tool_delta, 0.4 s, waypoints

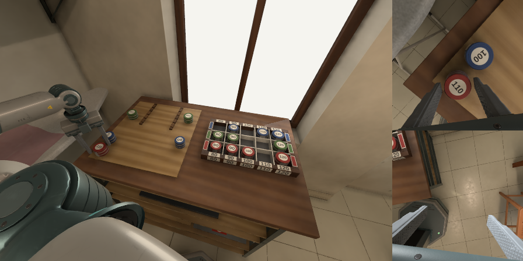R 519 295 70, 0 100 0, 82 0 -57, 128. L -442 531 453, 0 100 0, 81 0 59, 68. Base. Head 35 43. Camera 579, 0 69 72, 100 0 0

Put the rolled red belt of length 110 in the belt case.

R500500500500500500500 L500501495499499500479 B500500500
